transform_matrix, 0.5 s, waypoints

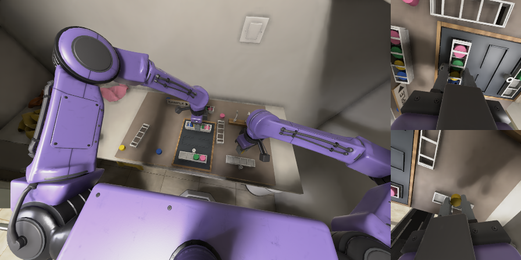R 372 -165 83, 1 -1 -100, 53 -85 1, 26. L 489 52 53, 2 -3 -100, -100 2 -2, 35. Base. Head 9 59. Camera 112 10 630, 51 8 -86, 15 -99 0
right matrix: 0.850 0.527 0.006 0.372 0.527 -0.850 -0.005 -0.165 0.002 0.008 -1.000 0.083; gripper: 0.026
left matrix: -0.022 -1.000 0.022 0.489 -0.999 0.022 -0.031 0.052 0.031 -0.023 -0.999 0.053; gripper: 0.035
base: 0.000 0.000 0.000
head: 0.151 1.030

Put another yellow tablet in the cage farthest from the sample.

right matrix: 0.187 0.982 -0.001 0.341 0.982 -0.187 -0.002 -0.019 -0.002 0.000 -1.000 0.091; gripper: 0.023
left matrix: -0.024 -1.000 0.001 0.488 -0.999 0.024 -0.025 0.053 0.025 -0.001 -1.000 0.052; gripper: 0.029
head: 0.152 1.029
